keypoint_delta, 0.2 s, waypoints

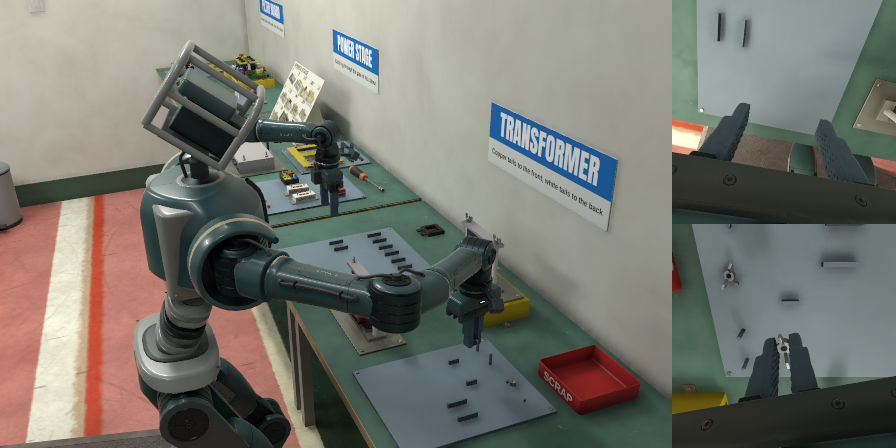R 258 868 1227, 1 100 0, -84 1 -54, 12. L -46 779 1744, 0 100 0, 34 0 -94, 67. Base. Camera 1776, -2 43 90, 100 4 0

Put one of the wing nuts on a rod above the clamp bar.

R462482530489500495509500507 L500500500 B500500500
